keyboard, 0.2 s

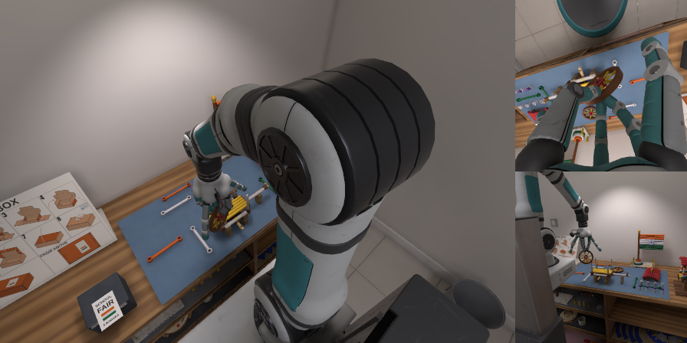R -120 616 414, 0 100 -1, -86 0 50, 9, tips 0 -13 146, 89 -29 145, 7 9 146, -7 10 146, -100 -32 140. Base. Camera 887, 0 74 67, 100 0 0

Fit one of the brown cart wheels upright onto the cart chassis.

> d37 f8 w16 e10 x9
